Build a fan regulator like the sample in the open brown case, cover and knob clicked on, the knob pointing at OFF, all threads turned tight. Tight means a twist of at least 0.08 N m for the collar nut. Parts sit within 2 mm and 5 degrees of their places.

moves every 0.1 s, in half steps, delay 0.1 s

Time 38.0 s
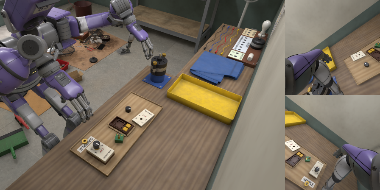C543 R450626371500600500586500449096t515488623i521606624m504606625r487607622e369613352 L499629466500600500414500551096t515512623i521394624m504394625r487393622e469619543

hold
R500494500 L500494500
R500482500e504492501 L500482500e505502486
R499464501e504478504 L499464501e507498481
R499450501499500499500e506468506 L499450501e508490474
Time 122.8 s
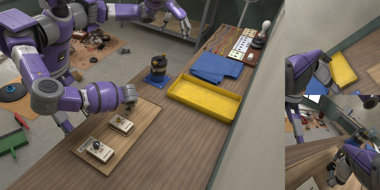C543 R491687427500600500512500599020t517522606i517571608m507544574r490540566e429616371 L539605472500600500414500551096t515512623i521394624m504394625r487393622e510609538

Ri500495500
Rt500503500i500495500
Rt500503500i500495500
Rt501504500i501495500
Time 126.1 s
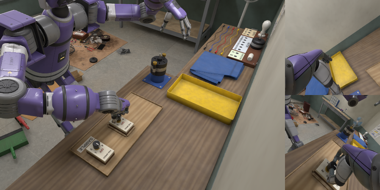C543 R481675404500600500539500592013t517527607i517565608m507545563r490543556e407607360 L539605472500600500414500551096t515512623i521394624m504394625r487393622e510609538

R499510501
R500510500
R500510500
R500510500
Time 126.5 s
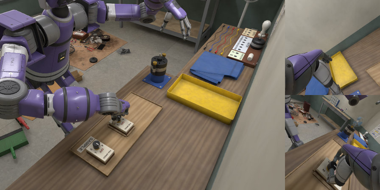C543 R481677404500600500539500592013t517527607i517565608m507545563r490543556e407608360 L539605472500600500414500551096t515512623i521394624m504394625r487393622e510609538

R500514500
R500518500500500500500
R500522500
R497524500
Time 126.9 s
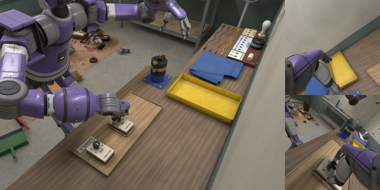C543 R481678404501600500539500592013t518527606i517565608m507545563r490543556e407609360 L539605472500600500414500551096t515512623i521394624m504394625r487393622e510609538

R497526500
R497530500
R500500500
hold
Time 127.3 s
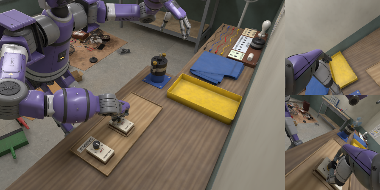C543 R481678404501600500539499592013t518527605i518565607m507545563r490543556e407609360 L539605472500600500414500551096t515512623i521394624m504394625r487393622e510609538

R500500500500500500500
hold
hold
hold
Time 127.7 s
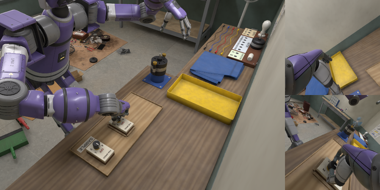C543 R481678404501600500539500592013t518527607i517564608m507545563r490543556e407609360 L539605472500600500414500551096t515512623i521394624m504394625r487393622e510609538

Rt501508497i502491496
Rt500501500i500499500
Rt500499500i500501500
Rt500498500i500502500
Rt500497500i500502500
R500500500t499497500i499502500
R500494500t499492500i499508499m500499504r500499503
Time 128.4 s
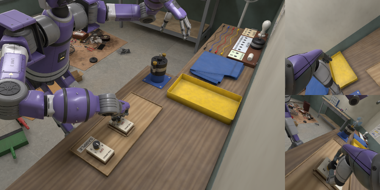C543 R481678404501600500539500592017t518524607i517567608m507545563r490543556e407609360 L539605472500600500414500551096t515512623i521394624m504394625r487393622e510609538

R499484501t498491500i499510499m500498507r500498506
R497460503t499494500m500498507r500498508
R493436504m499500506
R480418512m499501504r500500504
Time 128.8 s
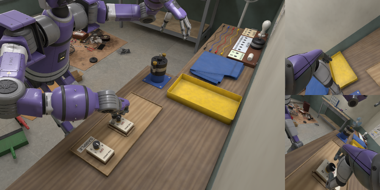C543 R481671404501600500539500592029t516516607i516577607m506543571r490540564e406606359 L539605472500600500414500551096t515512623i521394624m504394625r487393622e510609538

R468412519m500501503
R464414521
R468430519r500500501
R479454513
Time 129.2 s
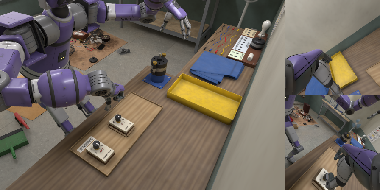C543 R474654408501600500539500592030t516516607i516577607m506544574r490540566e399598358 L539605472500600500414500551096t515512623i521394624m504394625r487393622e510609538

R489474506
hold
R500498500
hold
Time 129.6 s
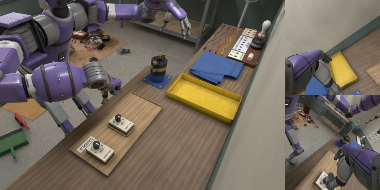C543 R472651409501600500539500592030t516516607i516577607m506544574r490540566e398597358 L539605472500600500414500551096t515512623i521394624m504394625r487393622e510609538

hold
R500500500
hold
hold
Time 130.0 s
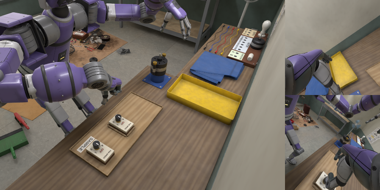C543 R472651409501600500539500592030t516516607i516577607m506544574r490540566e398597358 L539605472500600500414500551096t515512623i521394624m504394625r487393622e510609538

hold
hold
hold
hold
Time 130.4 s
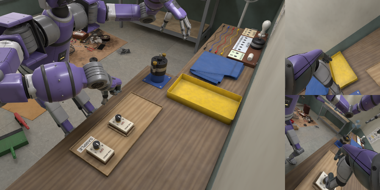C543 R472651409501600500539500592030t516516607i516577607m506544574r490540566e398597358 L539605472500600500414500551096t515512623i521394624m504394625r487393622e510609538

done
